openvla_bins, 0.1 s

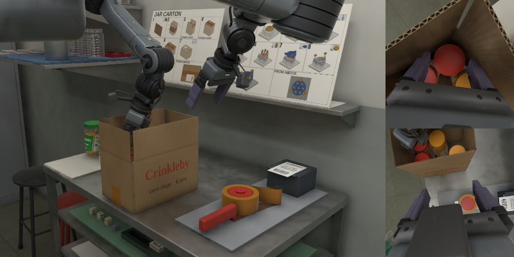R 33 -78 1040, -38 72 58, 71 -18 68, 94. L -215 53 1160, -43 87 24, 1 -27 96, 79. Base. Camera 525, 1 -97 -26

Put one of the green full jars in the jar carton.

128 128 128 128 128 128 255 132 110 123 128 128 128 214 128 128 128
